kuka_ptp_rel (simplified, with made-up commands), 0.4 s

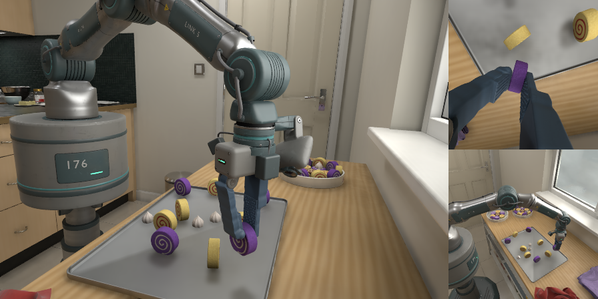R joints -12 66 55 0 59 11, 746 156 95, 0 0 -100, -3 100 0, 19. Torso joints 231. Base. Camera 1081 -135 335, -79 56 -23, 57 82 3

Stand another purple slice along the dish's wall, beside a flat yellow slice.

PTP_REL {A1 -4.72, A2 -7.92, A3 14.30, A4 0.17, A5 -6.46, A6 -1.39}
GRIP(19.1)
